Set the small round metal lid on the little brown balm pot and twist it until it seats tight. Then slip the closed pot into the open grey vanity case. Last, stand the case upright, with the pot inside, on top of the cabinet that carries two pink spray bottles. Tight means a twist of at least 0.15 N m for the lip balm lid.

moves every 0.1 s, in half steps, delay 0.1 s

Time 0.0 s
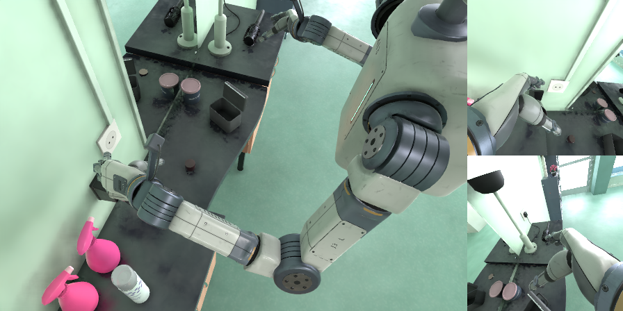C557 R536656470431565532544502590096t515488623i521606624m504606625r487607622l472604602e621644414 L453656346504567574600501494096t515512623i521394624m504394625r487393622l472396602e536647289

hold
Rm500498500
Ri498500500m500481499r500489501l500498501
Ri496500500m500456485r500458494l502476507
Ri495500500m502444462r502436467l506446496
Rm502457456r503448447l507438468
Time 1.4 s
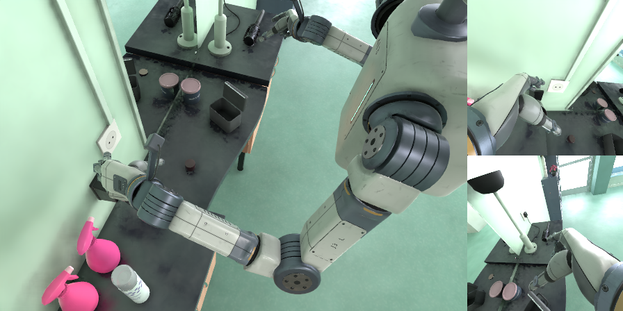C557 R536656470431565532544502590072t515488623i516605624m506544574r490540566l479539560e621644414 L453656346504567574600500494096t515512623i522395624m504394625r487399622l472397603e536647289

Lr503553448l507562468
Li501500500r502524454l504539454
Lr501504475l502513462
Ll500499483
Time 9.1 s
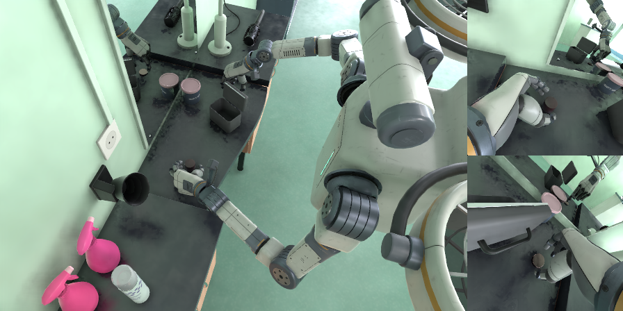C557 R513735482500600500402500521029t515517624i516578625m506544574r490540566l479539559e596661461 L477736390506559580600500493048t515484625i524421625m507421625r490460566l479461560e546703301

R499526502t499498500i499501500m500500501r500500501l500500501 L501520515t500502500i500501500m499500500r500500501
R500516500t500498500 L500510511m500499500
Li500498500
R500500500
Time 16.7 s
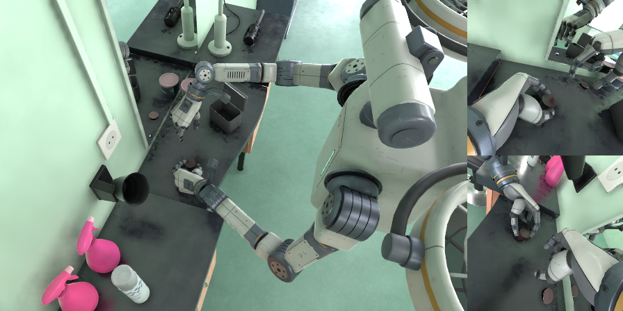C557 R474725419501600499432500426034t514513624i515580625m506543574r490540566l479539559e553675442 L477740393506559580600500493030t515476624i524431625m506431625r490457556l478458551e545703305

R485512550499538502500
R486514548499538502500
R485514550502538501500
R484512549502536501500
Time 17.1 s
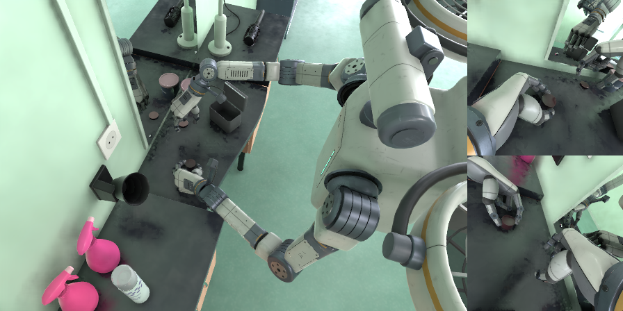C557 R471728431500600500412500452034t515513624i515580625m506543574r490540566l479539559e556676444 L477740393506559580600500493030t515476624i524431625m506431625r490457556l478458551e545703305

R486510548500536500500
R490508537500528500500
R493506525502520501500
R495504513
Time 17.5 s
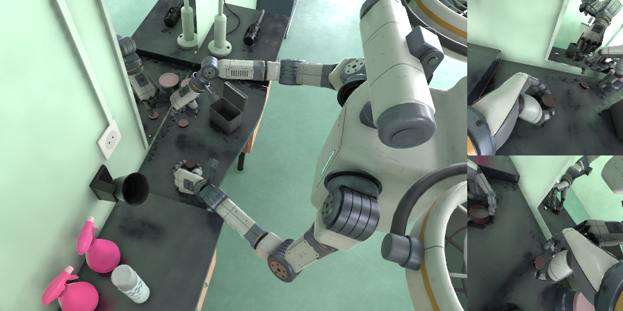C557 R468730441500600500404500473034t515513624i515580625m506543574r490540566l479539559e556676444 L477740393506559580600500493030t515476624i524431625m506431625r490457556l478458551e545703305

hold
hold
R500500500500500500500
Rt500502500i500498500
R497514501t501506500i501496500r500500499
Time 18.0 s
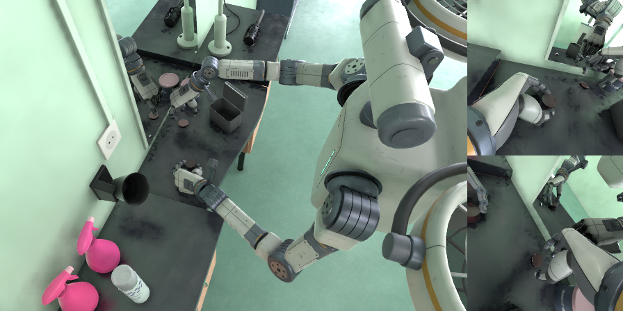C557 R468731442500600500403500476034t515513624i515580625m506543574r490540566l479539559e556676444 L477740393506559580600500493030t515476624i524431625m506431625r490457556l478458551e545703305

R493528502t500502500i500498500r500499500 Lt501490498i498506498
R491536501r500500501
R493534502r500500501
R496524500t500499500
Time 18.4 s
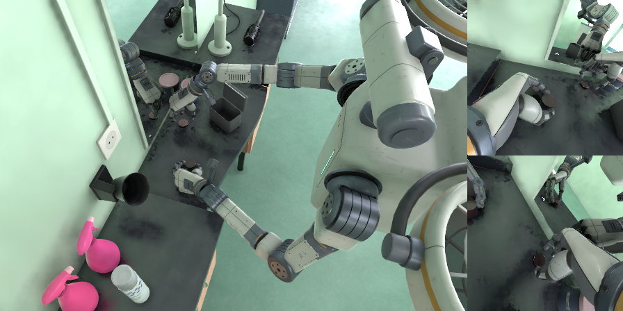C557 R467737442500600500403500476030t515516625i515578625m506543574r490540566l479539559e554677442 L477740393506559580600500493030t515476624i523431625m506431625r490457556l478458551e545703305

R499510502
hold
R500500500
Rt500501500
R500504500499500502500i500499500
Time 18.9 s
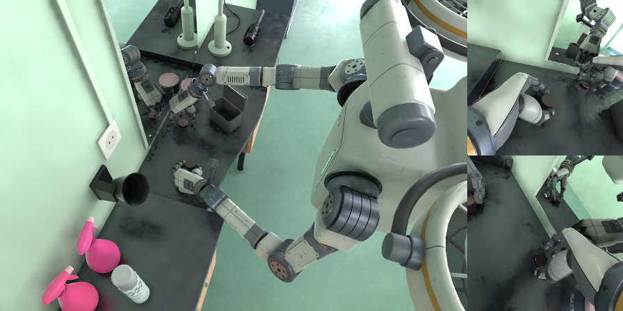C557 R466739442500600500403500476030t515515625i515578625m506543574r490540566l479539559e553678440 L477740393506559580600500493030t515476624i523431625m506431625r490457556l478458551e545703305

R502508501499500504500
R502510501499500504500
R502510501
R500510500
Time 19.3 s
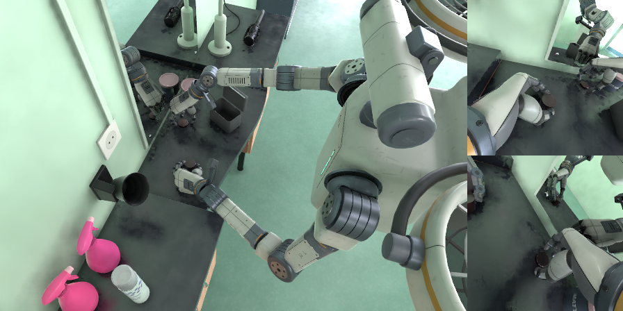C557 R467741443498600500403498476029t515516625i515577625m506543574r490540566l479539559e554679440 L477740393506559580600500493030t515476624i523431625m506431625r490457556l478458551e545703305

R500510500
R500500500
hold
hold
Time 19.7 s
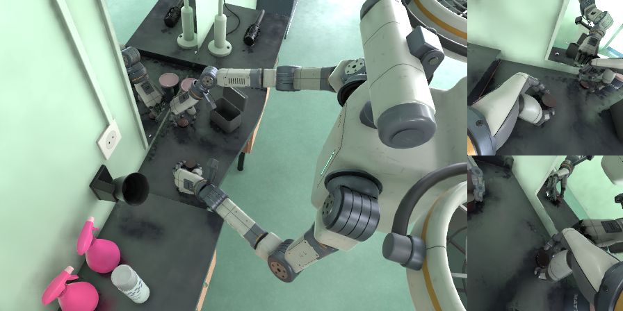C557 R467741442498600499403498476029t515516625i515577625m506543574r490540566l479539559e554679440 L477740393506559580600500493030t516476624i523431625m506431625r490457556l478458551e545703305

hold
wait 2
R499502502t500505500i500495500
R499504502 Lt499490498i500506499
hold
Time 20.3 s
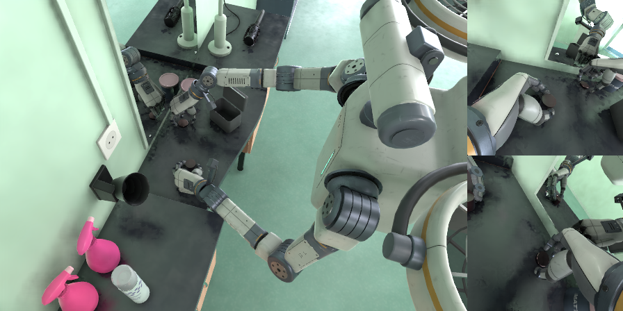C557 R467741443498600499403498476027t515517625i515575625m506543574r490540566l479539559e554679440 L477740393506559580600500493030t516476624i523431625m506431625r490457556l478458551e545703305

Rt500505500i500496500
Rt500505500i500496500
Rt500506499i500496500
Rt500506499i500496500
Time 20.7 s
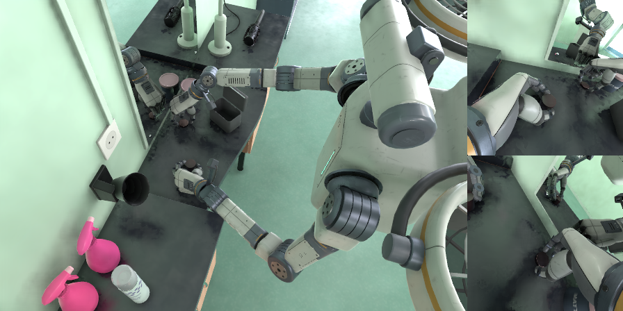C557 R467741443498600499403498476023t515519625i515570625m506543574r490540566l479539559e554679440 L477740393506559580600500493030t515476624i524431625m506431625r490457556l478458551e545703305

Rt500506499i500496500
Rt500504499i500496499r500500499
Rt500509499i501491498m500500498r500500497l500500498
Rt501515497i502486496m500500497
Rm500500497r500500497l501500497
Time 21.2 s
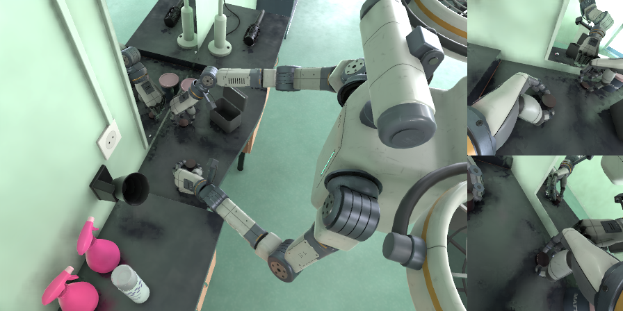C557 R467741443498600499403498476020t515521624i515568625m507543573r490540565l479539558e554679440 L477740393506559580600500493030t515476624i524432625m506431625r490457556l478458551e545703305

Rt501517497m500500497r500500497
Rt501516497m500500497r500500497l501501497
Rm500500497r500500497
Rm500500497r500500497l500500498
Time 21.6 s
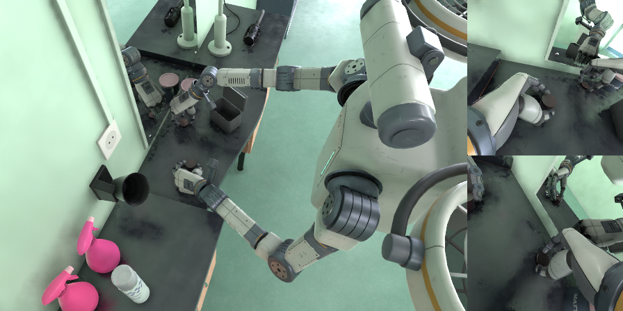C557 R467741443498600499403498476019t515522624i515567625m507544568r490540561l479540555e554679440 L477740393506559580600500493030t515476624i524432625m506431625r490457556l478458551e545703305

Rm500500497l500500498
R500494500m500500497r500501497l500500498
R501480498
R508468490t501513497i501489497m500501498l500501498
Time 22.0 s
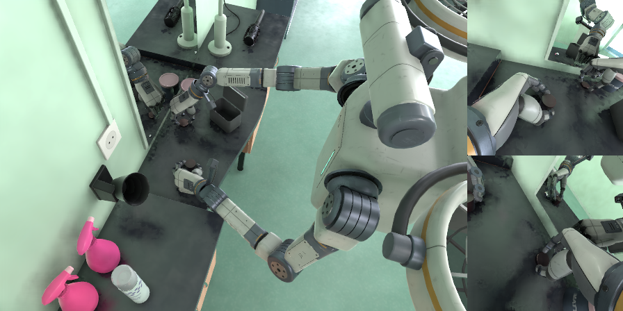C557 R467739443498600499403498476019t515522624i515567625m507544565r490541558l479540552e554678441 L477740393506559580600500493030t515476624i524432625m506431625r490457556l478458551e545703305

R514464480t501509499i500493499m500501498r500501499
R515470471500492500500t501507499i500495499m500501499r499502499
R513476464500480500500t501508499i501492499l500501500
R512484457500470500500t501506499i501493499
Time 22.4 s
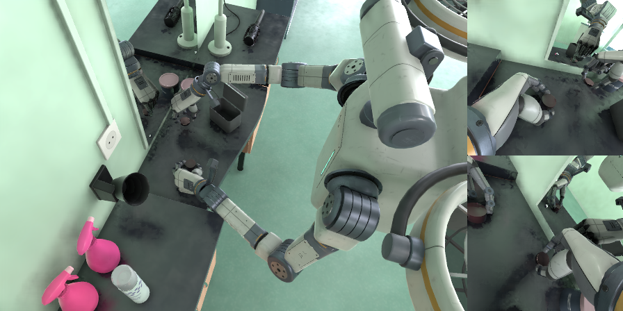C557 R469732437498600500405498469020t515522625i514569625m507545563r490542557l478541551e558678444 L477740393506559580600500493030t515476624i524432625m506431625r490457556l478458551e545703305

R510488450501464498500m500500501r500500501l500500501
R509490448501464498500
R511490447501462498500
R511490447500462500500
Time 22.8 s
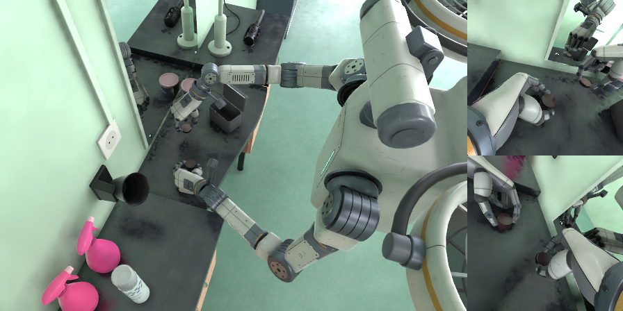C557 R472730426499600500417499445020t515522625i515569626m507545564r490542558l478541552e557678443 L477740393506559580600500493030t515476624i524432625m506431625r490457556l478458551e545703305

R510488446500462500500
R511490449501464498500
R511490449501464498500
R509490448501462498500
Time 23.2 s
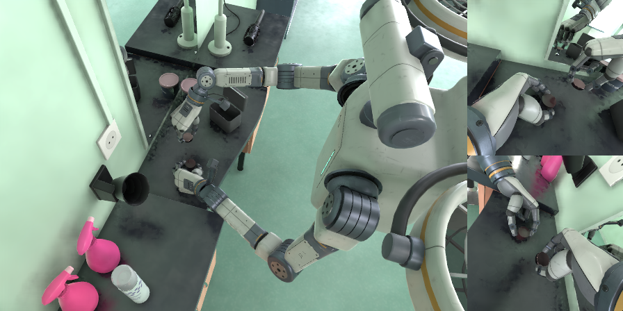C557 R473728415499600500433499426020t515522625i515569626m507545564r490542558l478541552e554678441 L477740393506559580600500493030t515476624i524432625m506431625r490457556l478458551e545703305

R509490448501462498500
R511490449501464498500 Lt501490498
R511488449500464500500
R509490452498466499500
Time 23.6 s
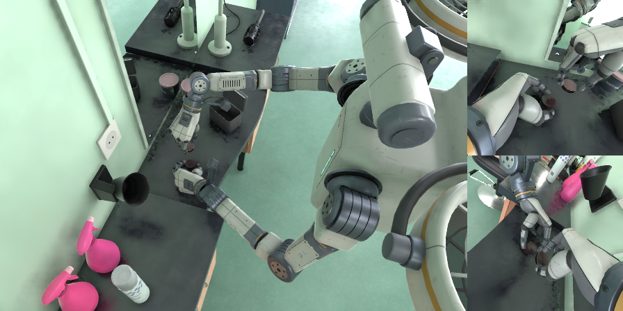C557 R476725404499600501456500410020t515522625i515569626m507545564r490542558l478541552e549677437 L477740393506559580600500493030t515476624i524432625m506431625r490457556l478458551e545703305

R507492458501470498500
R506494468501478498500
R504496478500486500500
R503500493500494500500t499507499m500500501l501500501
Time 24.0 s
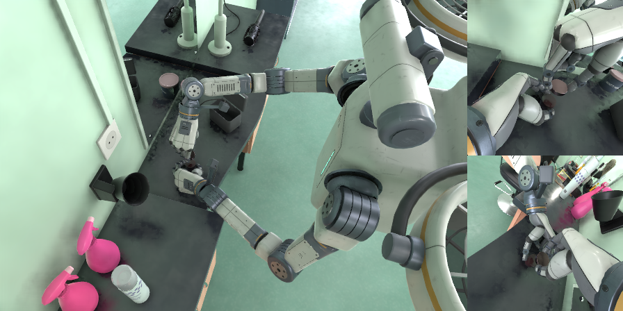C557 R477724395499600500476500403020t515522625i515569626m507545564r490542558l478541552e544676433 L477740393506559580600500493030t515476624i524432625m506431625r490457556l478458551e545703305

hold
hold
R500502500
R500506500
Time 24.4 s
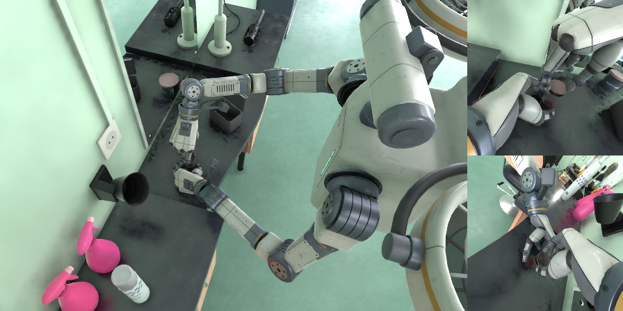C557 R477724395499600500477500403020t514522625i515569626m507545565r490542558l479541553e543676433 L477740393506559580600500493030t515476624i524432625m506431625r490457556l478458551e545703305

R498512499
R498512499
R500512500
R500512500
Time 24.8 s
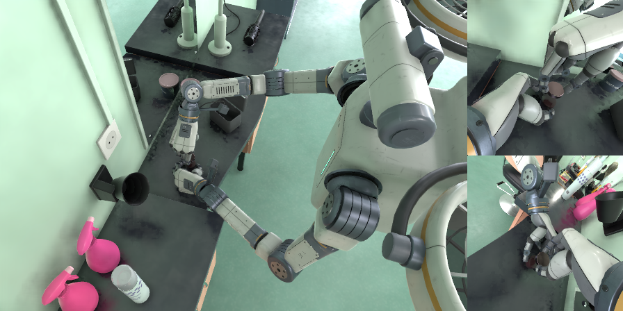C557 R477726394499600500476500403020t514522625i515569626m507545565r490542558l479541553e543676432 L477740393506559580600500493030t515476624i524432625m506431625r490457556l478458551e545703305

R500512500
R498510499
R498510499
R500512500t502507499
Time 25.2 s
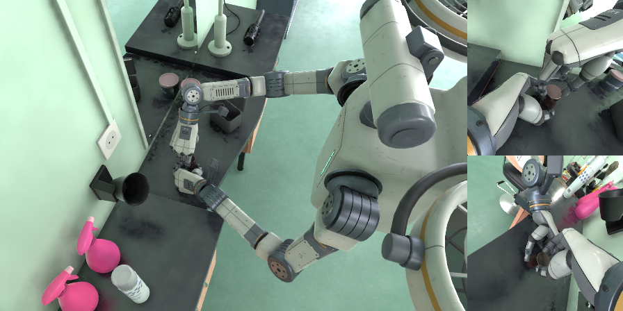C557 R477728394500600500476500403020t514522625i515569626m507545565r490542558l479541553e543677431 L477740393506559580600500493030t515476624i524432625m506431625r490457556l478458551e545703305

R500512500
R498510499
R501510498500498500500
R500512500
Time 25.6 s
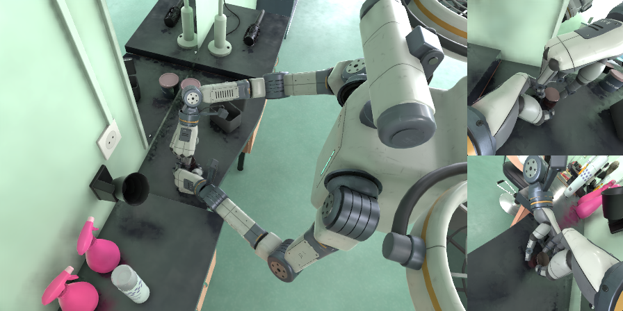C557 R477731394500600500477500403020t515522625i515568626m507545565r490542558l479541553e543678430 L477740393506559580600500493030t515476624i524432625m506431625r490457556l478458551e545703305

R500510500
R500508500
R500508500
R500506500
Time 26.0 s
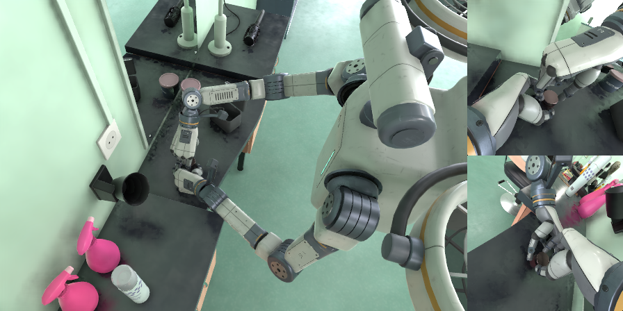C557 R477733394500600500477500403020t516522625i515568626m507545565r490542558l479541553e543678429 L477740393506559580600500493030t515476624i524431625m506431625r490457556l478458551e545703305

R500500500t499509498i502492498 L500500500
Rm500500499l500500499
Rr500500499
hold
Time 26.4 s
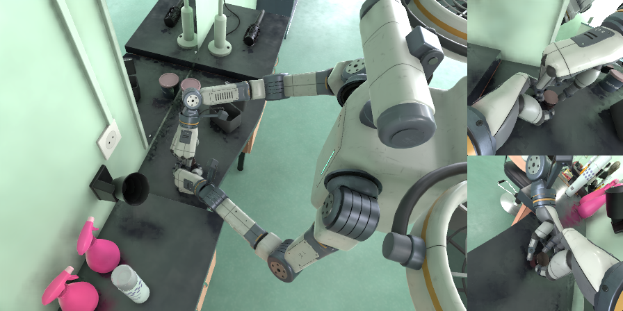C557 R477733394500600500477500403019t516522624i516568625m507545565r490542558l478541552e543678429 L477740393506559580600500493030t515476624i524431625m506431625r490457556l478458551e545703305

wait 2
R500500500498500499500t499507499i500493498
R503500499
R503500497m500500501r500500501l500500501
R503500497
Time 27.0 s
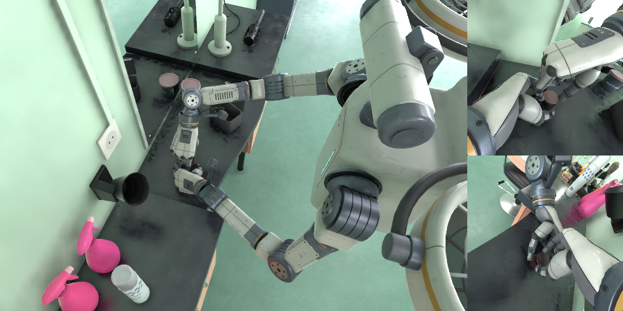C557 R477733394500600500477500403020t515521625i515568625m507544564r490542557l478541552e543678430 L477740393506559580600500493030t515476624i524432625m506431625r490457556l478458551e545703305

R503498497
R503496497
hold
Lt500487497
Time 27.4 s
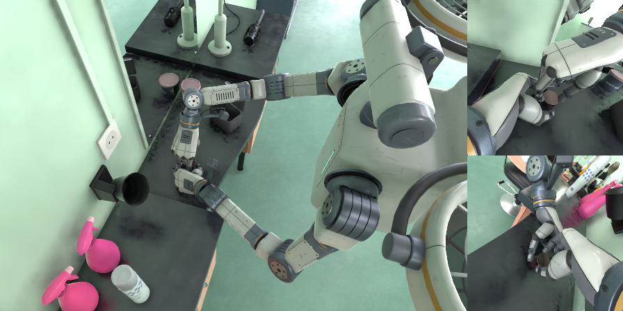C557 R478733394500600500477500403020t514521625i515567625m507544565r490542558l478541553e544678430 L477740393506559580600500493030t515477624i524432625m506432625r490457556l478458551e546703305

Lt501486497i499506499m500505499
Lt501484496i499507498m500506498
R498500499500502500500
R497500501500510500500t502508499i501494499l501500500
R497500503500518500500 Lt501485497
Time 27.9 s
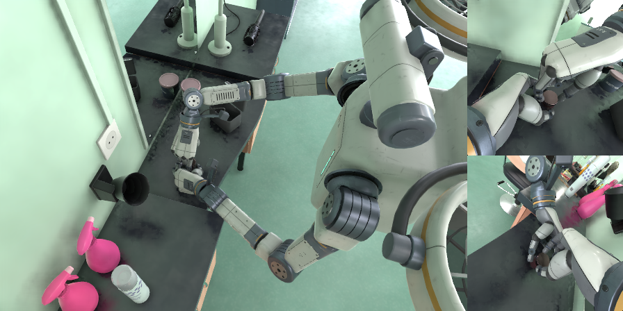C557 R477733394500600500474500403020t514521625i515567625m507544565r490542558l478541553e544679430 L477740393506559580600500493029t515476624i523432625m506431625r490457556l478458551e545703305

R497500503500526500500
R497502503500532500500
R499500502500536500500
R500500500500536500500
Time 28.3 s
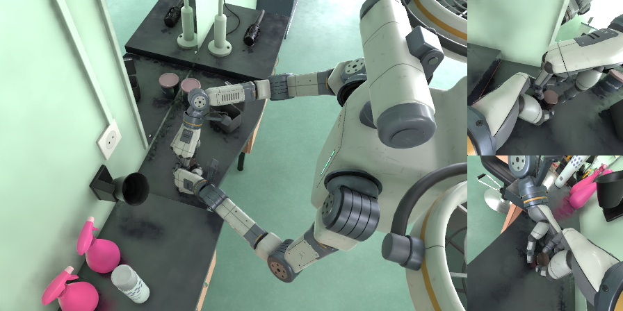C557 R477733394500600499456500410019t515522625i515568625m507544565r490542558l479541553e547680432 L477740393506559580600500493029t515476624i523431625m506431625r490457556l478458551e545703305

R499500502500534500500
R499500502500530500500t501505499i501495499
R499500502500520500500t500502500i500498500
Rt500499500i500501500
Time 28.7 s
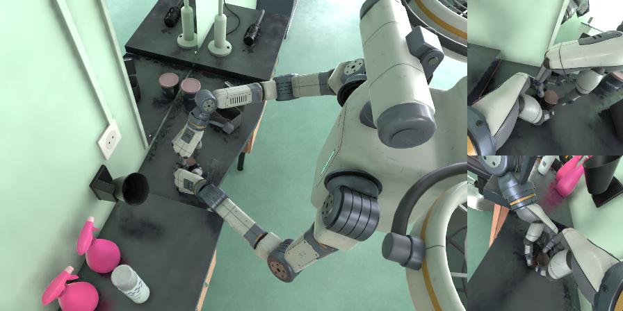C557 R477732394501600499436500423019t515522625i515568625m507544565r490542558l479541553e552683434 L477740393506559580600500493029t515476624i523431625m506431625r490457556l478458551e545703305

Rt500496500i500503500
Rt500495500i500505500
Lt501488497i499507499m500506498
Ri500503500 Lt501490498i499506499m500504499
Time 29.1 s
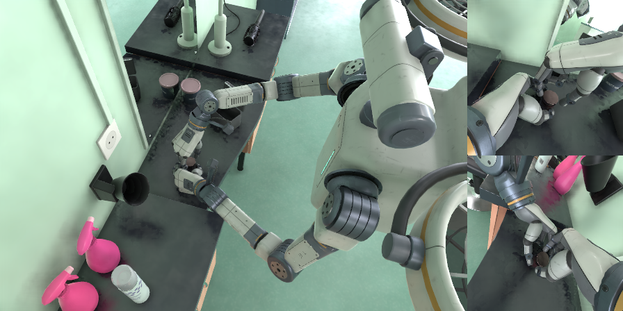C557 R477733395501600499435500424025t514518625i515572625m507545565r490542558l479541553e553683434 L477740393506559580600500493029t515476624i523431625m506431625r490457556l478458551e545703305

Rt501500500i500502500m500499504r500498503l500499502
R501500498500496500500m500500506r500498504
R503500499500486500500m500499507r500498504l500498505
R506502500500470500500t500501500m500500505r500499503
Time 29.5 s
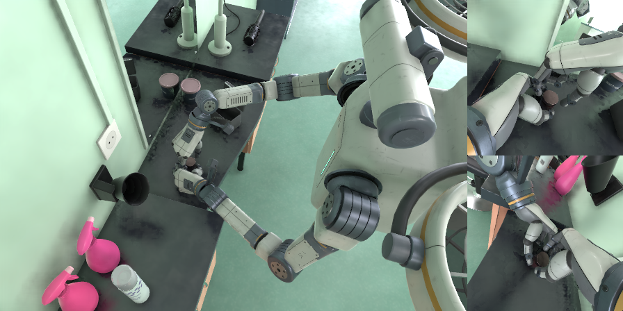C557 R477733394501600499439500421027t515517625i515575625m507544571r490540562l478540555e552683434 L477740393506559580600500493030t515476624i523431625m507431625r490457556l478458551e545703305

R504502500500444500500r500500502l501499504
R502500501500426500500m499500502r500500502
R500498500500446500500r500500502
R500500500r500500502
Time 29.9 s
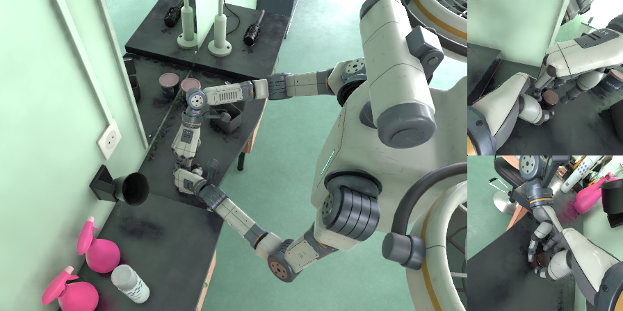C557 R478733394500600499473499404026t515518625i515575625m506543574r490540564l479539559e546679431 L477740393506559580600500493030t515476624i523431625m507431625r490457556l478458551e545703305

hold
hold
hold
R499500502
R497502503
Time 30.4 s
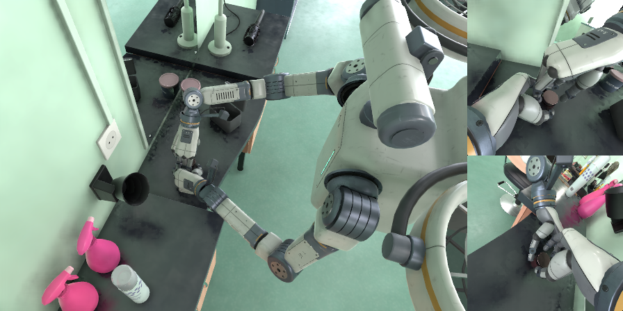C557 R478733394500600500477500403026t515518625i515575625m506543574r490540566l479539559e544678430 L477740393506559580600500493030t515476624i523431625m507431625r490457556l478458551e545703305

R497500503
hold
hold
hold
Rt500506500i500495500
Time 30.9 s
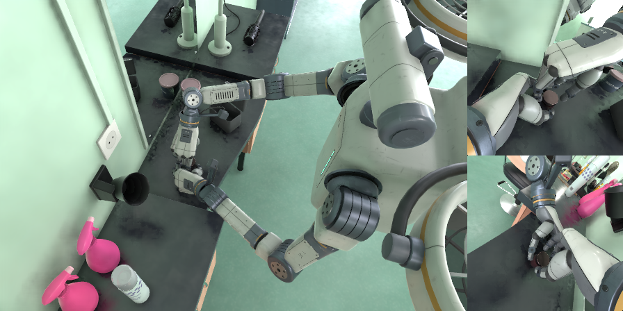C557 R477733395500600500476500403026t515518625i515575625m506543574r490540566l479539559e544678430 L477740393506559580600500493030t515476624i523431625m507431625r490457556l478458551e545703305

hold
Rt500506500i500495500
Rt500505500i500495500
Rt500503499i500497499
Rt500507498i500493498m500500498r500501498l500501498
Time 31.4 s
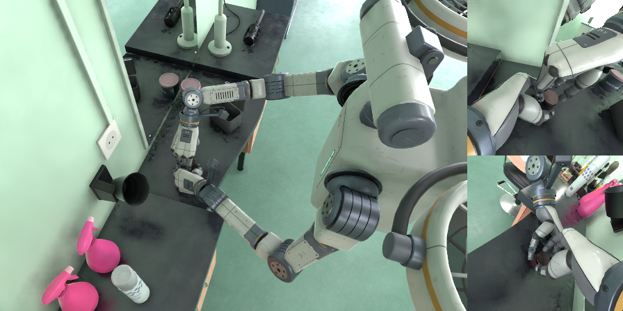C557 R477733395500600500476500403019t515523625i516571626m506543574r490540566l479539559e544678430 L477740393506559580600500493030t515476624i523431625m507431625r490457556l478458551e545703305

Rt500508498i500492498m501500497r500500497l501500497
Rt501509498i501491498
R500500500m500500497r500500497l501500497
Rm500500497r500500497
Rt500509498m500500497l500500498
Rm500500497r500500497l500500498
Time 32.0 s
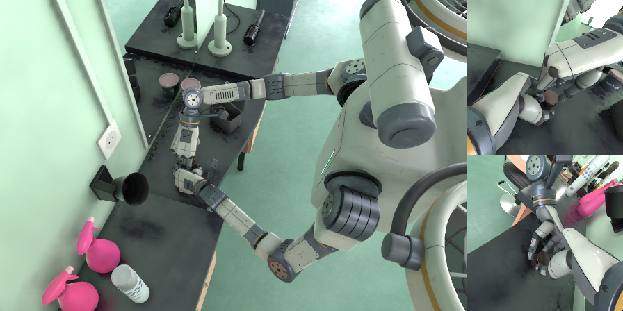C557 R477733395500600500476500403018t515524624i516570625m506543569r490540561l479539555e544678430 L477740393506559580600500493030t515476624i523431625m507431625r490457556l478458551e545703305

Rm500500497l500500498
Rm500500497r500501497l500501498
hold
Ri501491498m500500497l500501499
hold
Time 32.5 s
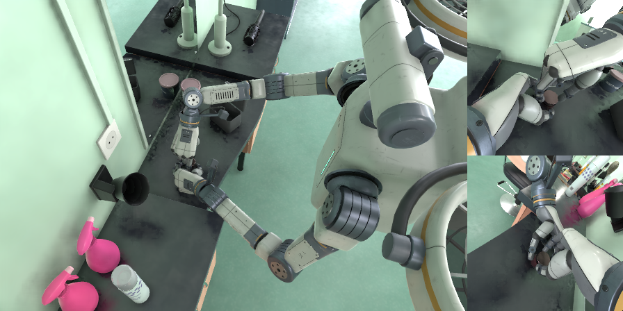C557 R477733395500600500476500403017t515524624i516570625m506543565r490540558l479540552e544678430 L477740393506559580600500493030t515476624i523431625m507431625r490457556l478458551e545703305

Rm500501498r499501499l500501499
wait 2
Rt501506499i501494499m500499502r500499502l500499501
Rt500496500i500504500m500499503l500499502
Rt498495500i502505500m500499503r501499503l501499503
